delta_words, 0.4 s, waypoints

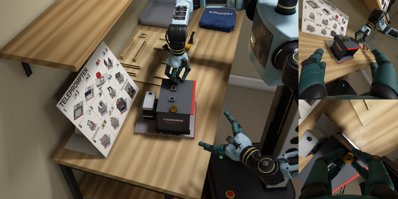R 74 858 1014, 0 100 0, 80 -1 59, 14, tips 19 -15 131, 19 15 131, -19 15 131, -19 -15 131. L 184 811 673, -51 20 84, 66 -53 53, 112, tips 19 66 131, 19 -66 131, -19 -66 131, -19 66 131. Base. Camera 1024, -4 69 72, 100 5 0

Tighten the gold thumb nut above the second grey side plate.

R right 1 ccw 32 open 1t500500500i500500500m500501500r500501500 L away 1 tipaway 0t500499500i500500500r500499500 B500500500
